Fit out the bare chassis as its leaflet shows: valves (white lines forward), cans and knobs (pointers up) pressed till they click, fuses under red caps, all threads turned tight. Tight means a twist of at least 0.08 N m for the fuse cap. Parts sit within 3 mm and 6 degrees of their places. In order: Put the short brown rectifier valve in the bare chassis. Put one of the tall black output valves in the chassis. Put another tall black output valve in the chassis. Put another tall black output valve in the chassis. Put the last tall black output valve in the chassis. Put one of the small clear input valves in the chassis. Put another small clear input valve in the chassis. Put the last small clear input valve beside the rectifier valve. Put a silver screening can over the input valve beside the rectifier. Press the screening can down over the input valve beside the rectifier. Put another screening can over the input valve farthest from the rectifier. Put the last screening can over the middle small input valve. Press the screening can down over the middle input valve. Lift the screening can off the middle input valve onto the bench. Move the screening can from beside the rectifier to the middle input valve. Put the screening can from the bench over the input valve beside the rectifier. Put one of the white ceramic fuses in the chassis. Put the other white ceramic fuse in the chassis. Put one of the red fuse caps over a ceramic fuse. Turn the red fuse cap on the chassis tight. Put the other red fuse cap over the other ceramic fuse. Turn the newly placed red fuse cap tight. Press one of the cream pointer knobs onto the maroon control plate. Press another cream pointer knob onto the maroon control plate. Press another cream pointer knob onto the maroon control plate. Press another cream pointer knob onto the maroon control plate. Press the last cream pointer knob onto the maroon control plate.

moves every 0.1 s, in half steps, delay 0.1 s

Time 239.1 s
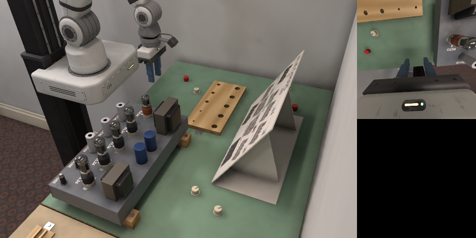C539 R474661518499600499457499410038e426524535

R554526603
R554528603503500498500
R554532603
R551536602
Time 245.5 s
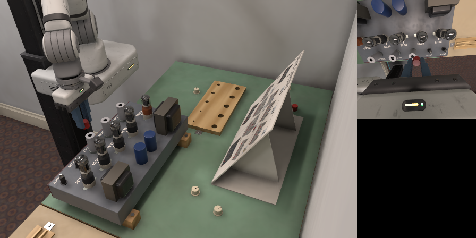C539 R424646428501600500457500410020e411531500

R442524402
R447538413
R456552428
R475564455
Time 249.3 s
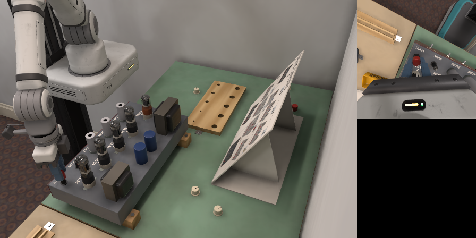C539 R412667407500600500512500599020e408547475

R498502501502614499500
R498502501500614500500
R498502501500610500500
R498502501500586500500
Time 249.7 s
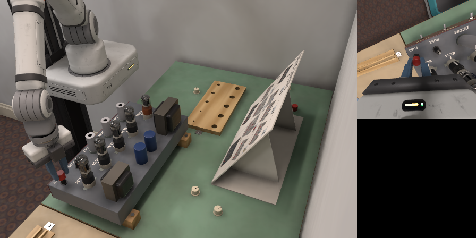C539 R412667407500600500581500559020e407547475

R498500501500556500500
R498500501500526500500
hold
R498500501500502500500
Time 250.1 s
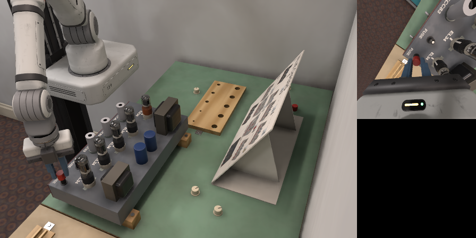C539 R412667407500600500596500527020e407547475

hold
hold
R498500501500500500510
hold
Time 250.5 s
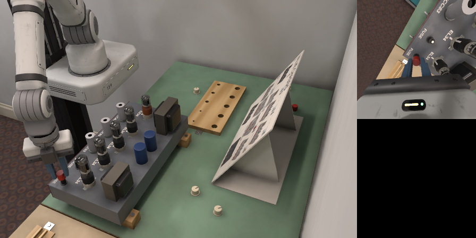C539 R412667407500600500596500526020e407547475

hold
hold
R500500500500496500500
R500500500500484500500
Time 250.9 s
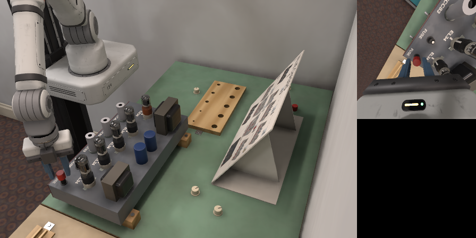C539 R412667407500600500596500527030e407547475

R500500500500464500500
R500500500500432500500
R500500500500404500500
R500498500500390500500
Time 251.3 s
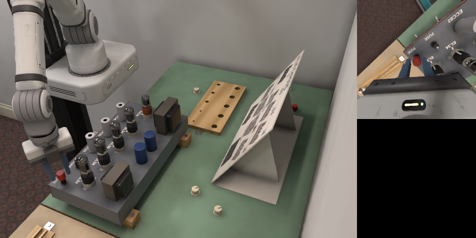C539 R412667407500600500575500567030e407547475

R500498500500388500500
R500500500500388500500
R500500500500388500500
R500500500500386500500
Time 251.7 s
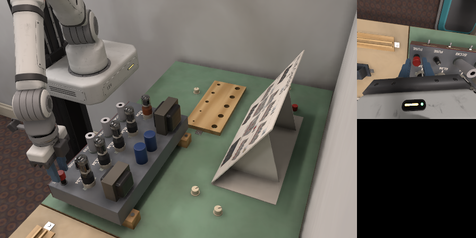C539 R412667407500600500503500600030e407547475

R500500500500386500500
R500500500500388500500
R500500500500388500500
R500500500500388500500
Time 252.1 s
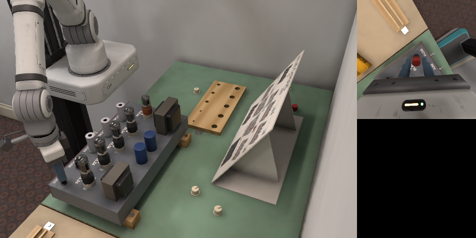C539 R412667407500600500429500570030e407547475

R500500500500386500500
R500500500500386500500
R500498500500388500500
R500498500500388500500
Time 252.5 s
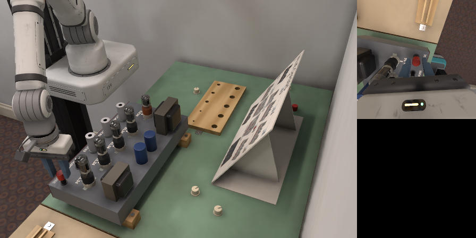C539 R412667407500600500400500496030e407547475

R500500500498386501500
R500500500498386501500
R500500500500388500500
R500500500500388500500
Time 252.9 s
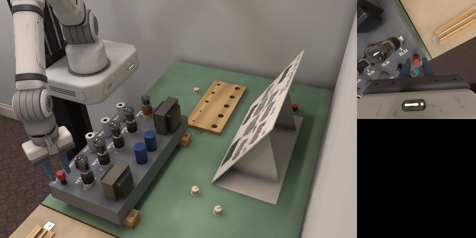C539 R412667407501600500435500424030e407547476

R500500500500386500500
R500500500500386500500
R500500500500388500500
R500500500498388501500
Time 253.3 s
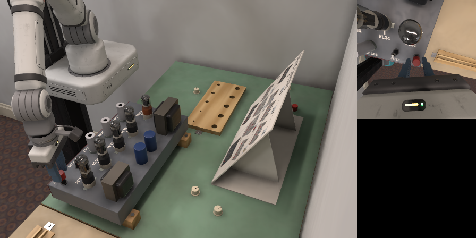C539 R412667407501600500511500401030e407547475

R500498500498392501500
R501498502500416500500
R500500500500446500500
R500500500500474500500
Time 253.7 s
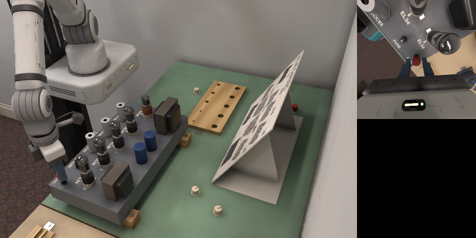C539 R412667407501600500566500425030e407547475

hold
hold
R500500500500500500484
hold
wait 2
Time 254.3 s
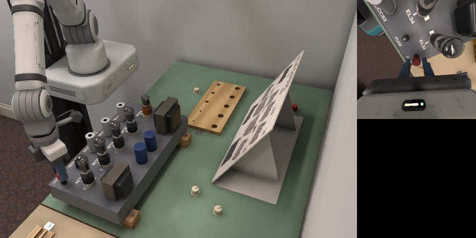C539 R412667407501600500569500427024e407547475

hold
hold
R500500500500504500500
R500500500500516500500
